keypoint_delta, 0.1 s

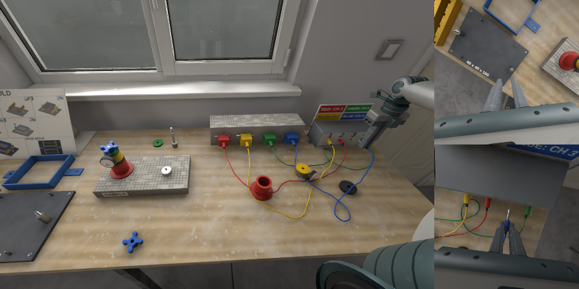R 637 519 561, -1 100 -1, 100 1 9, 12. L -577 384 245, 0 100 0, 69 0 72, 24. Base. Camera 595, 0 68 74, 100 0 0

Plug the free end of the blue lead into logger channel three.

R499522504515500504491499500 L500500500500499500500500500 B500500500
